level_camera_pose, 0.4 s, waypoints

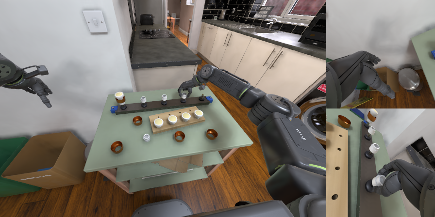R 131 421 544, -3 100 2, -90 -4 44, 24, tips 13 20 104, 20 56 105, 5 57 104, -9 36 47, -19 35 42. L -447 269 331, 0 100 0, 61 0 -80, 81, tips 13 10 103, 18 -89 104, 3 -90 105, -11 -90 102, -24 -88 86. Base. Head -9 44. Camera 491, 0 70 71, 100 0 0
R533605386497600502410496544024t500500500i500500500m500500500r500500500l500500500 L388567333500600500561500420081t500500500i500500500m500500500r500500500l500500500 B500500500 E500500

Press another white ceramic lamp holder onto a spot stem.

R533605386498600502410498544028t500499500i500502500m500501500 E499500
